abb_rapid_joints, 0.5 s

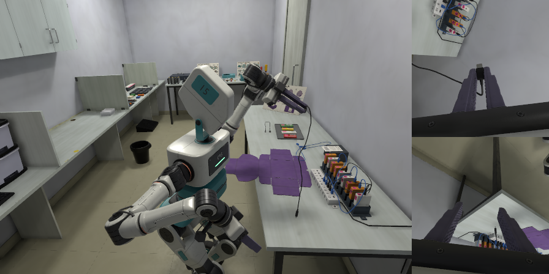R joints 112 86 -87 109 -63 82 152, 429 -328 212, 32 47 -82, -82 57 0, 70. L joints 151 15 -91 77 -92 109 -161, 478 134 538, 75 33 -58, 20 72 67, 15. Torso joints 243. Base. Camera 639 -901 860, -48 78 -40, 86 51 -6
T_ROB_R: MoveAbsJ [111.7,86.1,-86.7,109.0,-62.7,82.3,152.0], vmax, fine, tool0;
T_ROB_R: g_MoveTo 69.8;
T_ROB_L: MoveAbsJ [150.8,15.4,-91.4,77.1,-91.7,109.3,-160.7], vmax, fine, tool0;
T_ROB_L: g_MoveTo 14.7;
Set_torso [242.9];
Set_base [0.0,0.0,0.0];

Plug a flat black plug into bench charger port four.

T_ROB_R: MoveAbsJ [111.7,86.3,-86.6,109.1,-62.8,82.2,151.9], vmax, fine, tool0;
T_ROB_L: MoveAbsJ [150.7,15.2,-91.5,77.0,-91.8,109.2,-160.7], vmax, fine, tool0;
T_ROB_L: g_MoveTo 0.2;
Set_base [17.0,0.2,2.1];
